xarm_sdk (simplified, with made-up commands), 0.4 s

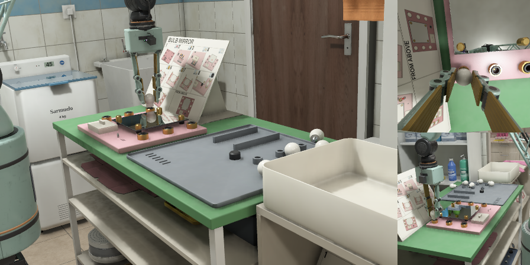R 599 23 81, 0 0 -100, -97 23 0, 37. Base. Camera -170 -1557 430, 50 82 -27, 84 -54 -7
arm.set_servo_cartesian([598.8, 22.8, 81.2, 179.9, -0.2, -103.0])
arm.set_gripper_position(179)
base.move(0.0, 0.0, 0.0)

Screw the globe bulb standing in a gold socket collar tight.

arm.set_servo_cartesian([598.8, 22.8, 81.2, 180.4, -0.2, -141.9])
arm.set_gripper_position(133)
base.move(0.0, 0.1, 0.0)
